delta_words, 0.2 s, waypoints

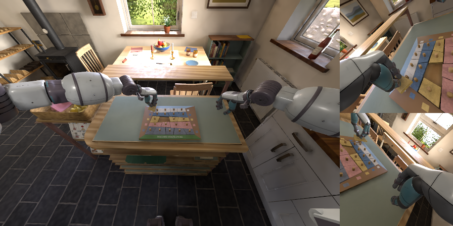R 331 517 483, -1 100 5, -42 -5 90, 26, tips 21 35 153, 33 81 154, 9 82 155. L -128 574 592, 3 100 4, -66 5 -75, 0, tips 22 -46 153, 34 -67 155, 9 -64 155. Base. Head 0 49. Camera 662, 0 75 66, 100 0 0

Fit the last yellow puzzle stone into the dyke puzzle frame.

R right 0 close 1t500500500m500500500 L right 16 up 1 near 15 tipnear 1 cw 14 tipright 1t500493498i499503498m499502498 B500500500 E500500
